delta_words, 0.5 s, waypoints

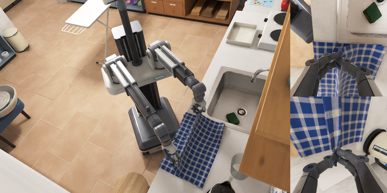R -51 1321 512, 23 88 -41, 80 -41 -44, 0, tips 0 -10 145, 12 3 146, -12 4 148. L 134 1320 848, 1 100 0, 88 -1 -48, 0, tips 0 4 145, 12 -7 146, -12 -9 146. Camera 2336, -14 78 61, 98 17 0

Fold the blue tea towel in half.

R left 28 down 26 away 15 tipaway 5 ccw 1 tipleft 4t500530481i500478488m500475484 L left 26 down 26 away 16 tipaway 0t500471481i500522489m500523487
